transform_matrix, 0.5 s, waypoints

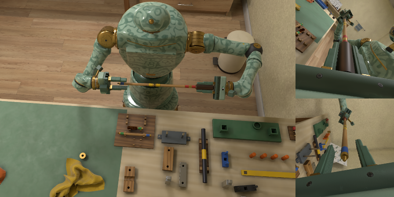R 431 -114 258, -3 100 0, -19 -1 98, 45. L 421 246 259, 2 -100 -1, -84 -2 55, 25. Base. Camera 1042 39 1295, -46 -3 -89, -7 100 0
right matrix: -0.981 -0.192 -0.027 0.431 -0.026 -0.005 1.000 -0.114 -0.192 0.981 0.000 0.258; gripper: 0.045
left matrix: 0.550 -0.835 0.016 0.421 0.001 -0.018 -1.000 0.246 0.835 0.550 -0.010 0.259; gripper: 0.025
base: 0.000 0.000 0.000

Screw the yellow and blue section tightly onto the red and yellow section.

right matrix: -0.997 -0.072 -0.030 0.431 -0.030 -0.006 1.000 -0.113 -0.073 0.997 0.003 0.258; gripper: 0.000
left matrix: 0.444 -0.896 0.018 0.421 0.002 -0.020 -1.000 0.246 0.896 0.444 -0.007 0.259; gripper: 0.000
